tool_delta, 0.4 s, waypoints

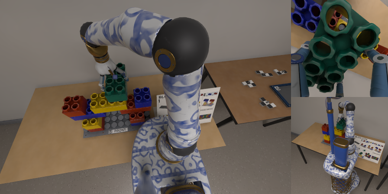R -179 476 375, 0 100 0, -99 0 -12, 122, tips 0 -81 146, 52 34 147, -54 33 148. Base. Head -8 60. Camera 859, 0 87 50, 100 0 0

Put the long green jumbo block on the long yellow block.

R548565513499500499485t502520505i489480500m503488500 B500500500 E498499
